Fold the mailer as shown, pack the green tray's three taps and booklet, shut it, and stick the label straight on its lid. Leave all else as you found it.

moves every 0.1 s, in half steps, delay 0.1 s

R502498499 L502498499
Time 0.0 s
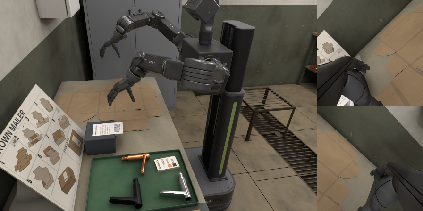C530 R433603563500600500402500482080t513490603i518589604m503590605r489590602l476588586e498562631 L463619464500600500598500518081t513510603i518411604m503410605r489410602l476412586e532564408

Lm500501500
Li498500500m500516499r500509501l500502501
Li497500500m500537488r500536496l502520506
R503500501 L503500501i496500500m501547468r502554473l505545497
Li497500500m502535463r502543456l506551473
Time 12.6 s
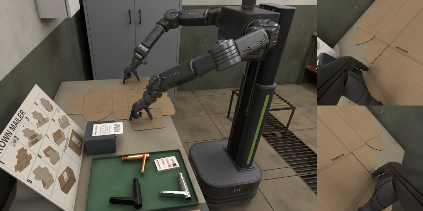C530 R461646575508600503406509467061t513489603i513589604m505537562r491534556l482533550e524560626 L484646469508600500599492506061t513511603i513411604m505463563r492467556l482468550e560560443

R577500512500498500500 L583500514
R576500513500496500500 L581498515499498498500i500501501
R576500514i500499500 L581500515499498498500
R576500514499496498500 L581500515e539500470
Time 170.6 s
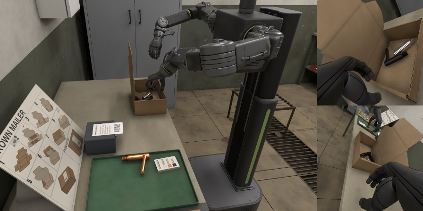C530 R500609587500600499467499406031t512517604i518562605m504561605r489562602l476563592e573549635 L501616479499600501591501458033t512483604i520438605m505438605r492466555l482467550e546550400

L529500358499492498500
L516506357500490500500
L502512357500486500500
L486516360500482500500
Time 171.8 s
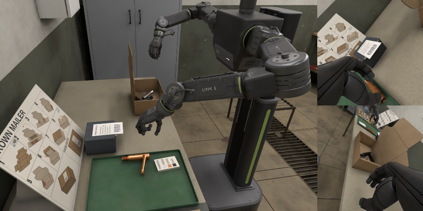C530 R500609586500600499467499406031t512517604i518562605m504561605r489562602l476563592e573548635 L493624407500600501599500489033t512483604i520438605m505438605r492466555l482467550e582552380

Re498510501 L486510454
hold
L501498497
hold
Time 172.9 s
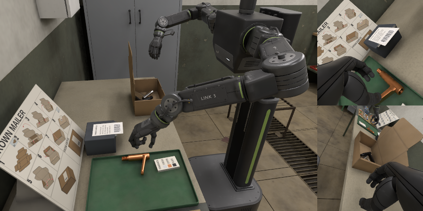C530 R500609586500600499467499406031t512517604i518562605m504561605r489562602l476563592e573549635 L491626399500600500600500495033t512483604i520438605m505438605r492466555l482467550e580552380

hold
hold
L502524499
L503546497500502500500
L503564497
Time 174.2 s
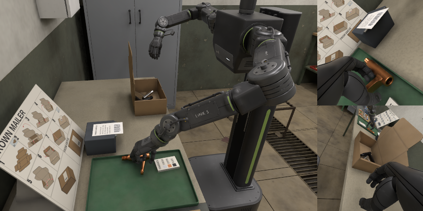C530 R500609586500600499467500406031t512517604i518562605m504561605r489562602l476563592e573549635 L491644398500600500600500493032t512483604i519439605m505438605r492466555l482467550e574559383

L503500501
hold
Li501499501
Lt500495500i501504500m500505500
hold
Li500506500m500505500
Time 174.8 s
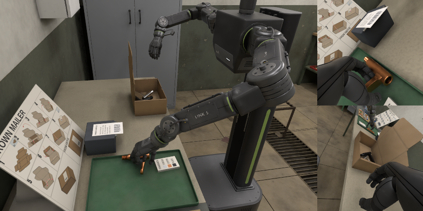C530 R500609586500600499467500406031t512517604i518562605m504561605r489562602l476563592e573549635 L491645398500600500600500493028t512481604i520440605m505441605r492466555l482467550e574559383

Lt500496500i500505500m500505500
Lt500496500i500505500m500505500
Li500505500m500505500
Lt500496500i500505500m500505500
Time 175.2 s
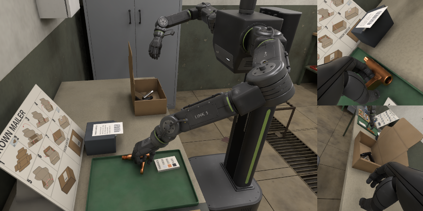C530 R500609586500600499467499406031t512517604i518562605m504561605r489562602l476563592e573549635 L491645399500600500600500493017t513476604i520447605m505447605r492466555l482467550e574559383

Lt500496500i500505500m500505500
Lt500496500i500506500m500501500
Lt500496500i500506500m500499500
Li499501500
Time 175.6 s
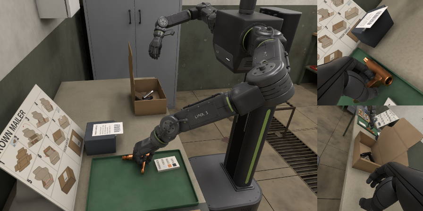C530 R500609586500600499467499406031t512517604i518562605m504561605r489562602l476563592e573549635 L491645399500600500600500493009t513473604i520451606m505451605r492466555l482467550e574559383

Lt501490497i498506498m500506498l500500499
Lt502479491i497511495m499512495r500500497l501500498
Lt504472486i497516492m499515492
Lm499513494l501499498
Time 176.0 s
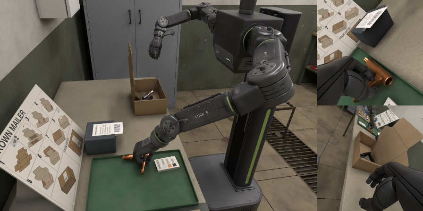C530 R500609586500600499467500406031t512517604i518562605m504561605r489562602l476563592e573549635 L491645398500600500600500493005t512470604i520453606m505453605r492466554l482467549e574559383

Li496515493m498513493r500500498l501500498
Lt503472486r500500498
Lr500500498l500500498
hold
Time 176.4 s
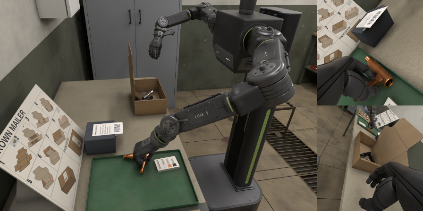C530 R500609586500600499467499406031t512517604i518562605m504561605r489562602l476563592e573549635 L491645399500600500600500493004t512471604i522454605m501453604r492466551l483467547e574559383

Lm504513493r500500498l500500498
L502494499
L503470501
L502442505500504500500i495515493r500499498l500499499
L505414522501516502500
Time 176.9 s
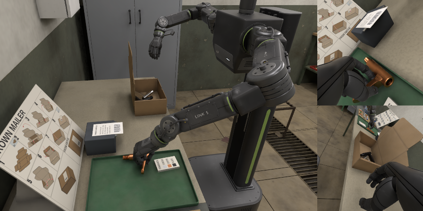C530 R500609586500600499467500406031t512517604i518562605m504561605r489562602l476563592e573549635 L491643398500600500600500493004t512470604i522454605m501454604r492466549l482467544e576558382

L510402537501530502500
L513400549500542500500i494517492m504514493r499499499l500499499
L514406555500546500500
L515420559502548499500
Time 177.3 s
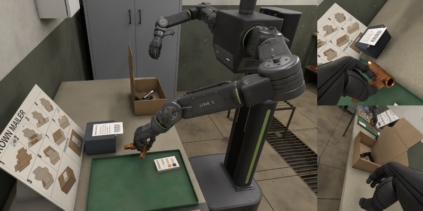C530 R500609586500600499467500406031t512517604i518562605m504561605r489562602l476563592e573549635 L492627404500600499597500477004t512470604i522453606m501454605r491465547l482466543e581552380

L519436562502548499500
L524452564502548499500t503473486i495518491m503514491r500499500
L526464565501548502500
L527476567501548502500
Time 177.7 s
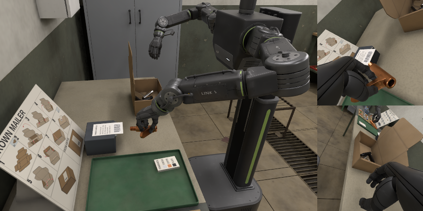C530 R500609586500600499467500406031t512517604i518562605m504561605r489562602l476563592e573549635 L495617414500600500587500451004t513470604i519453606m504454605r491464547l482465543e582551380

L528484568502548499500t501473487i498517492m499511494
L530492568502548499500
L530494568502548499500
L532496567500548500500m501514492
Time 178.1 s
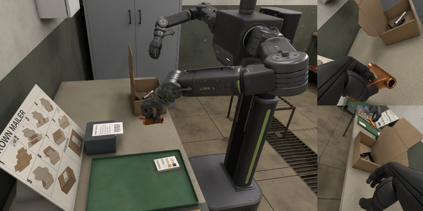C530 R500609586500600499467500406031t512517604i518562605m504561605r489562602l476563592e573549635 L499615425500600500571500429004t512470604i520453606m502453605r491464547l482465543e580551381

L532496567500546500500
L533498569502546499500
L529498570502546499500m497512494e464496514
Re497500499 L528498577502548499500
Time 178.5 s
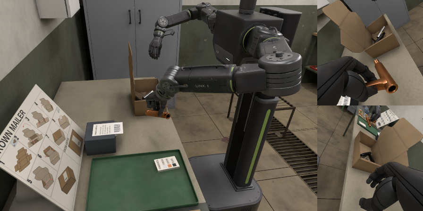C530 R500609586500600499467500406031t512517604i518562605m504561605r489562602l476563592e573549635 L504615437500600500549500413004t510470604i520455605m508452605r491464547l482465543e576552382

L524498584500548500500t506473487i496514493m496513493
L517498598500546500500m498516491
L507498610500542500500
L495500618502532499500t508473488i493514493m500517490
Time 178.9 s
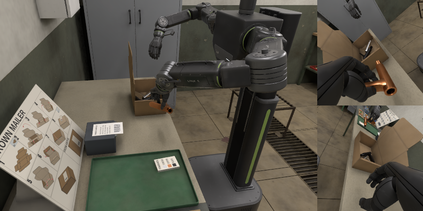C530 R500609586500600500467500406031t512517604i518562605m504561605r489562602l476563592e573549635 L507615449500600500527500404004t508470603i523456605m504451606r491464547l482465543e569551385

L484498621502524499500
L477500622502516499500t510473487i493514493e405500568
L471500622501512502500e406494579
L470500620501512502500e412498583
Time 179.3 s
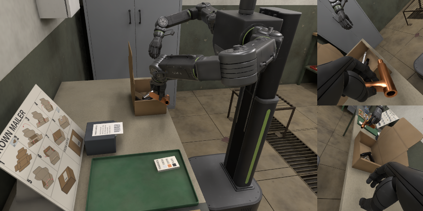C530 R500609587500600499467500406031t512517604i518562605m504561605r489562602l476563592e573549635 L504615472501600500509499400004t509470604i521456605m506452606r491464547l482465543e549551397

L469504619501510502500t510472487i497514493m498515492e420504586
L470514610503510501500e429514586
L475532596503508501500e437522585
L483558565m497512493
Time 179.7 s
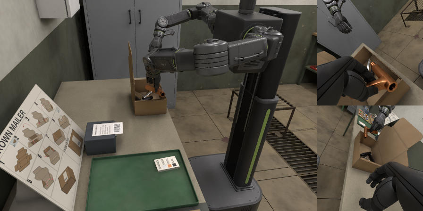C530 R500609587500600499467499406031t512517604i518562605m504561605r489562602l476563592e573549635 L498617491500600500502500400004t514471604i518454606m508454605r491464547l482465543e536552412

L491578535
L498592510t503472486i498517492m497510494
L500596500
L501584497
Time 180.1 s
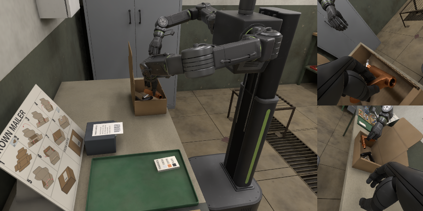C530 R500609587500600499467499406031t512517604i518562605m504561605r489562602l476563592e573549635 L496630498500600500501500400004t515471604i520453606m508454605r491464547l482465543e533562417

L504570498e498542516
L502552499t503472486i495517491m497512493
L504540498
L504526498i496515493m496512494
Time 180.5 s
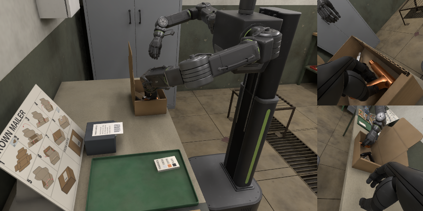C530 R500609587500600499467499406031t512517604i518562605m504561605r489562602l476563592e573549635 L496642498500600500501500400004t513471604i519454605m508454604r491464547l482465543e533568420

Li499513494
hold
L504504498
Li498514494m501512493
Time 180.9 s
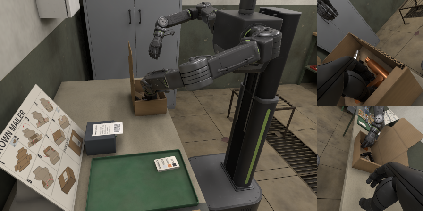C530 R500609587500600499467499406031t512517604i518562605m504561605r489562602l476563592e573549635 L496644498500600500501500400004t513471604i518455605m503454604r491464547l482465543e533569420

hold
Lt502485495i500507498m501506497
L502502499t501500500i501500500m499500500
L502500499t500501500i501499500m499499500
Lt500501500i500498500m499498500
L503486497t500501500i500498500m500498500
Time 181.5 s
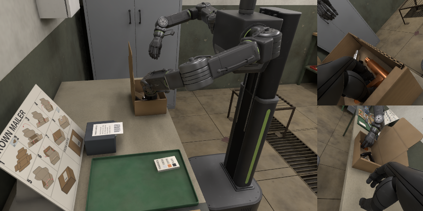C530 R500609587500600499467499406031t512517604i518562605m504561605r489562602l476563592e573549635 L496645498500600500501500400009t512474605i518453605m503453605r491464547l482465543e533569420

L503466497t500502500i500497500m500497500
L504436498t500507500i500491500m500491501r500502502l500500502
L502408499t500512500i501486500m501486501r500502503l500501503e498440486
L504390494t500515500i501482500m502482500r500502504l500501505
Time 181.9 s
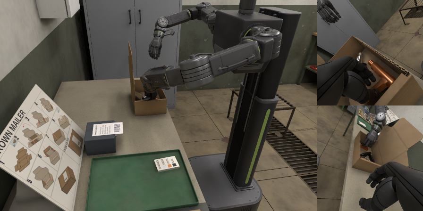C530 R500609587500600499467499406031t512517604i518562605m504561605r489562602l476563592e573549635 L496638498500600500501500400019t512478605i518447605m503446605r491465548l482465544e533566419

L507384486t500517500i501482500m502482500r500501505
L513398461t500517500i501482500m501482500
L522426427499498498500t500515500i501485500m501484500r500499503l500500501e542460436
Re497494499 L531456397i501490500r500500502l501500501e560474419
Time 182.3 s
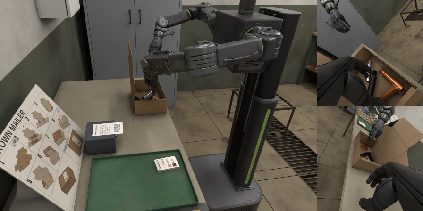C530 R500609587500600499467499406031t512517604i518562605m504561605r489562602l476563592e573549635 L498619493500600500502500400067t512501605i520421606m505421606r491466554l481466548e537554411

L536478379500496500500e573488413
L537490372r500500501e582500413
Re498508501 L537494372500496500500l500500501e587502420
L537496370e590502427
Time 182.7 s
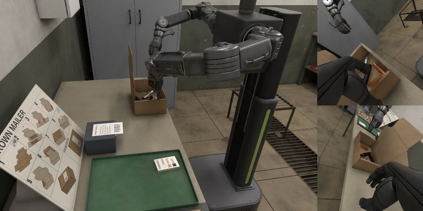C530 R500609586500600499467499406031t512517604i518562605m504561605r489562602l476563592e573548635 L503616475499600500503500400076t512505605i520416606m505416605r491466555l482466549e546552400

L537500370499496498500l500501501
L531504368499494498500
L527510368499492498500
L520516367499492498500
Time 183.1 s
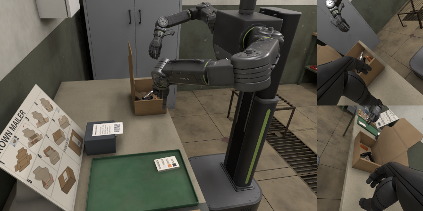C530 R500609587500600499467499406031t512517604i518562605m504561605r489562602l476563592e573549635 L509616451499600501507501400076t512505605i520416606m505416605r491466556l482467550e566553386

L513522367499490498500e570506469
L507526368499488498500
L505528369497488499500
L503530369498486501500
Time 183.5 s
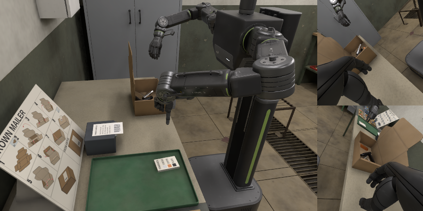C530 R500609586500600499467499406031t512517604i518562605m504561605r489562602l476563592e573549635 L510619432500600501512501401076t512505605i520416606m505416605r491466556l482467550e575554382

L503530369498486501500
L503530369500486500500
L503528369500488500500
L504524391497490499500
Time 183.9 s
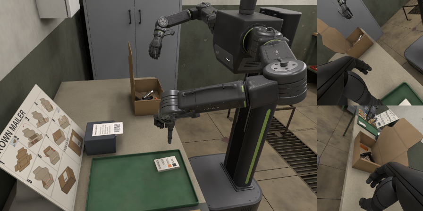C530 R500609586500600499467499406031t512517604i518562605m504561605r489562602l476563592e573549635 L511625408500600501521501402076t512505605i520416606m505416605r491466556l482467550e582557380

L503514433
Le494496501
hold
L502500499
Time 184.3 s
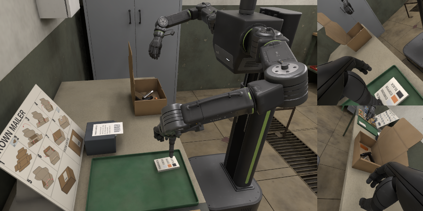C530 R500609586500600499467500406031t512517604i518562605m504561605r489562602l476563592e573549635 L511627399500600500523500403076t512505605i520416606m505416605r491466556l482467550e583557380

hold
hold
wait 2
L502522499501498502500
L500546496500494500500
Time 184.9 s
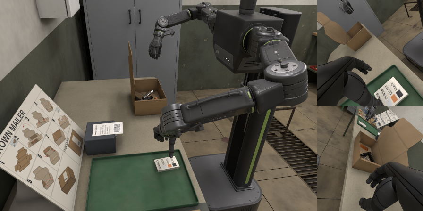C530 R500609586500600499467500406031t512517604i518562605m504561605r489562602l476563592e573549635 L511627399500600500523500403076t512505605i520416606m505416605r491466556l482467550e582558380

L500564496500494500500
L500564496500494500500
L501558497
L501550497
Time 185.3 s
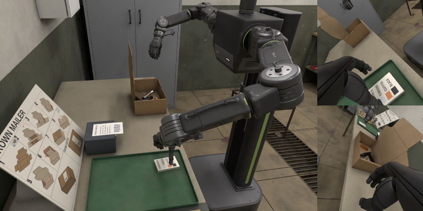C530 R500609586500600499467500406031t512517604i518562605m504561605r489562602l476563592e573549635 L511635398500600500526500403076t512505605i520416606m505416605r491466556l482467550e580560381

L503544501
L503540501
L503528501
L502514499
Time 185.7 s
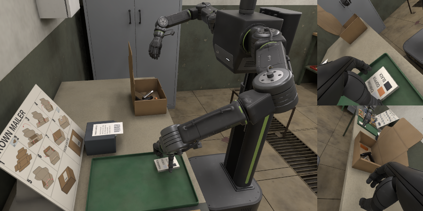C530 R500609586500600499467499406031t512517604i518562605m504561605r489562602l476563592e573549635 L511644398500600500527500404076t512505605i520416606m505416605r491466556l482467550e578565382

hold
Lm500501500
Lt500495501i499502500m500503500r500500499l500500499
Lt500490502i499504501m500506501r500500497l501500498
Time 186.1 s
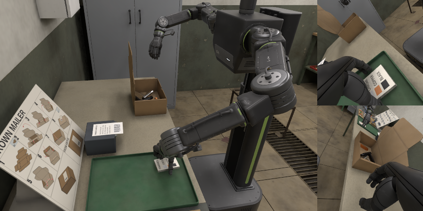C530 R500609586500600499467499406031t512517604i518562605m504561605r489562602l476563592e573549635 L511645398500600500527500404076t512505605i520416606m506416605r491466556l482467550e578565382

Lt501484502i499507501m499509500
Lt501484501i500508501m499510500l501500498
Lt501487500r500500498l501500498
Lt501487499i500505500m500505500r500500498
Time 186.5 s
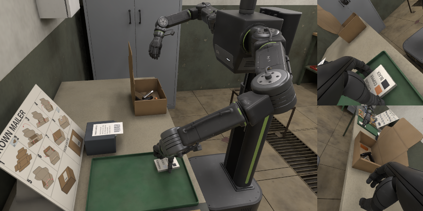C530 R500609586500600499467499406031t512517604i518562605m504561605r489562602l476563592e573549635 L511645398500600500527500404057t512494607i519424607m505425605r492466553l483467548e578565382

Lt501489499i500504500m500504500r500500498l500500498
Lt501489499i500504500m500505500r500500498l500500498
Lt500489498i500505499m500506499r500500498
Li500506499r500500498l500499498
Lt500491499i500504500m500505500
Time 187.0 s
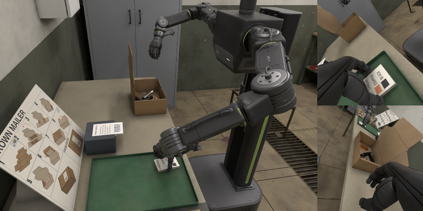C530 R500609586500600499467499406031t512517604i518562605m504561605r489562602l476563592e573549635 L511645398500600500527500404051t513491606i520427606m505427605r492467550l482467545e578565382

L503500501t500497500i500501500m500501500r500500501l500500501
L503498501t500500501i500499501m500499501
Lt500501501i500498501m500498500
L502494499t500502501i500497501m500498500
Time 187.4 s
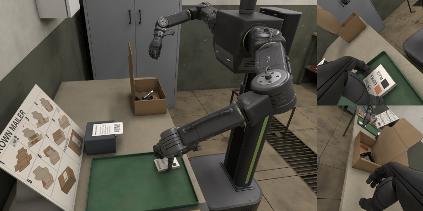C530 R500609586500600499467499406031t512517604i518562605m504561605r489562602l476563592e573549635 L511645398500600500527500404053t513492606i520426606m505426605r492467550l482467545e578565382

L502476499t500503501m500497500
L502454499t500504500i500496500m500496500e510478493
L500436500t500506499i500496499m500492500r500500502l500500501e514472492
L503430501t500507499i500496499l500500502e518468492
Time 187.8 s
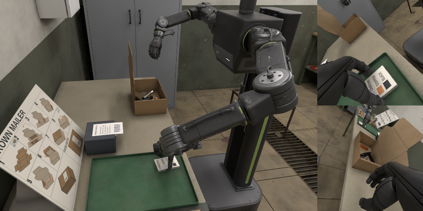C530 R500609586500600499467500406031t512517604i518562605m504561605r489562602l476563592e573549635 L511641398500600500527500404061t513496607i520421607m505422605r492467551l482467546e580562381

L503426501t500507499i500497499l500500503
L503428501t500505499i500497499r500500502
L502448499t500503499
Lr500500502l500500501
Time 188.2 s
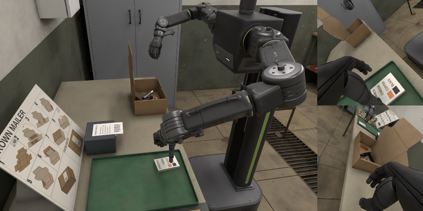C530 R500609586500600499467499406031t512517604i518562605m504561605r489562602l476563592e573549635 L511629398500600500527500404073t512503605i520418606m505417605r492467553l482467549e583558380

hold
Ll501500501
Lr500499501
L503498501
L503512503
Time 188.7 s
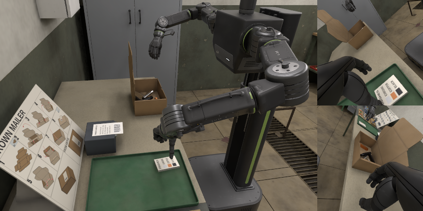C530 R500609586500600499467500406031t512517604i518562605m504561605r489562602l476563592e573549635 L511627398500600500527500404075t512505605i520417605m505417605r492467555l482467550e583557380

L502534504
L502556504
L502564504
L503560503
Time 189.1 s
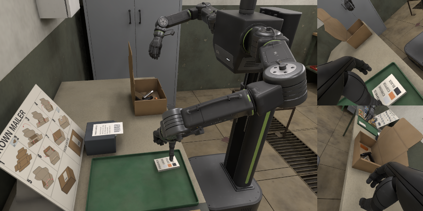C530 R500609586500600499467499406031t512517604i518562605m504561605r489562602l476563592e573549635 L511633398500600500527500404075t512505605i520417605m505417605r492466555l483467550e581560381

L503552503
L503546501
L503542501
L502534499
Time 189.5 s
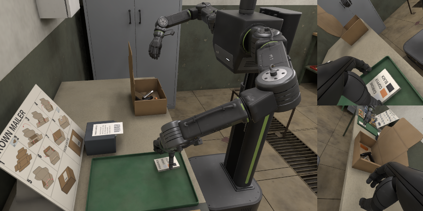C530 R500609586500600499467500406031t512517604i518562605m504561605r489562602l476563592e573549635 L511641399500600500527500404075t512505605i520417605m505417605r492466555l483467550e579563381

L502520499
hold
hold
Lt500498500i500502500m500503500
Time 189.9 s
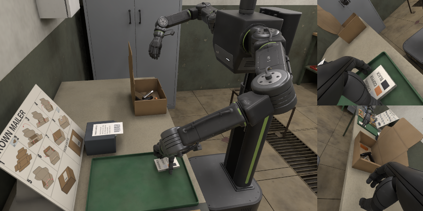C530 R500609586500600499467499406031t512517604i518562605m504561605r489562602l476563592e573549635 L511645399500600500527500404071t512502605i520419606m505418605r492466555l483467550e578565382

Lt500496500i500504500m500505500
Lt500496500i500504500
Lt500496500i500504500m500505500
Lt500496500i500504500m500505500
Li500504500m500505500
Lt500497500i500504500m500505501
Lt500497500i500504500m500505501
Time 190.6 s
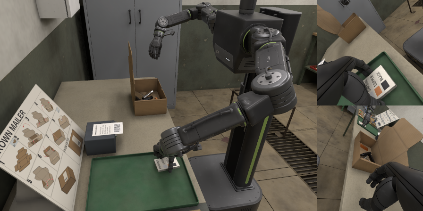C530 R500609586500600499467499406031t512517604i518562605m504561605r489562602l476563592e573549635 L511645399500600500527500404062t513498605i520424606m505423605r492466555l483467550e578565382

Lt500497500i500504500m500505500
Lt500497500i500504500m500505500
Lt500497500i500504500m500505500
Lt500501500i500499500m500505500
